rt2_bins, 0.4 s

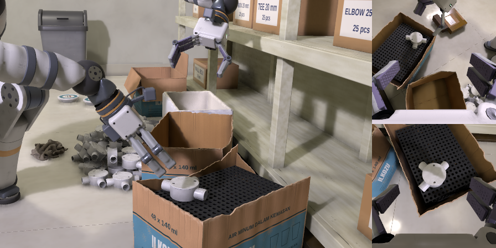R 599 106 257, 43 47 -77, 74 -67 1, 120. L 539 328 414, 2 -69 -72, -97 -20 16, 120. Camera 1083 -551 584, -52 80 -29, 84 55 2

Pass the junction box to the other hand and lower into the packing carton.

0 129 129 124 129 128 125 0 128 128 128 128 128 128 0
